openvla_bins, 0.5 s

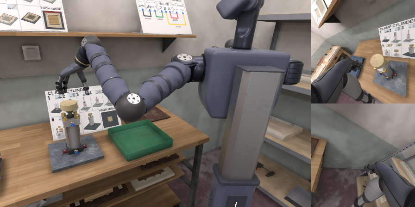R 422 -195 1299, -4 93 37, 5 -37 93, 96, tips 15 -12 123, 21 106 124, 4 106 125, -13 107 122, -28 104 102. L -345 -52 835, -2 94 35, 98 8 -17, 92, tips 15 7 124, 21 -100 125, 4 -101 125, -12 -101 122, -28 -100 105. Camera 647, 4 -93 -37

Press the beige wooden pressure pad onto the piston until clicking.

128 128 128 128 128 128 255 128 128 128 128 128 128 128 128 128 128 128 128 128 128 128 131 129 125 128 128 128 244 128 128 128 128 128 128 128 128 128 128 128 128 128 128 128
